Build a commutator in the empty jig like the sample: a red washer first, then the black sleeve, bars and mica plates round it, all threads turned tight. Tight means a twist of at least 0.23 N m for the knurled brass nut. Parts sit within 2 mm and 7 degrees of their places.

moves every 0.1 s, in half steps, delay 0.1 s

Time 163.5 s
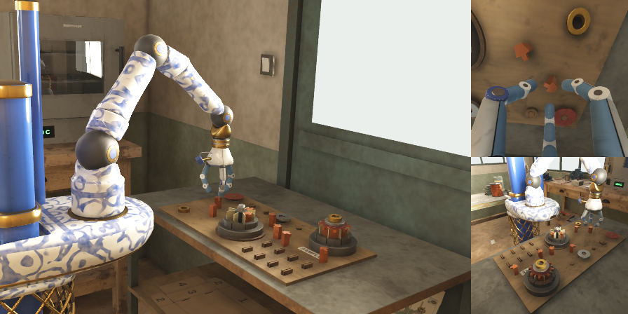C513 R492629671500600499475501597047t500469647i527516647m473516646e439515636

hold
R502508501t500502500i499499500m501499500
R502516501t500505500i496497500m504498500
R500522500t500505500e501510513
R498524499t500505500i496498500m504498500
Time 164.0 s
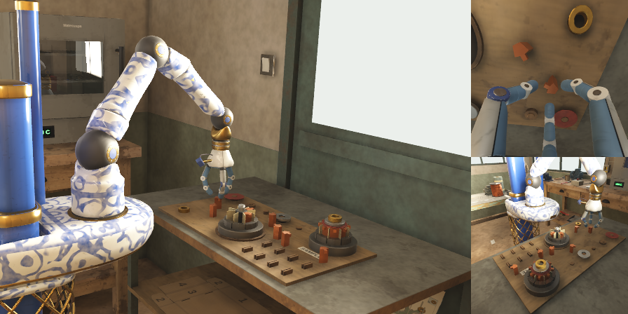C513 R492631671500600499475501597041t500472647i525514647m475515646e440516636

R499518502t500505500i495498500m504498500
R502512501t500505500i496498500m504498500
R500506500t500505500i496497500m504497500
Rt500505500i496497500m504497500
Rt500505500i496497500m504497500
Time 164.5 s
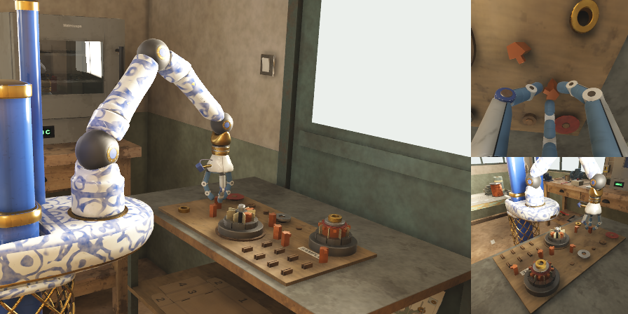C513 R492635671500600499475501597026t500480647i519510647m481511646e441518639

Rt500505500i495498500m504498500
Rt500501500i495498500m504498500
Ri500500499m504498500
Rt500505498i495496497m504498498
Rt500510495i489493494m510495494
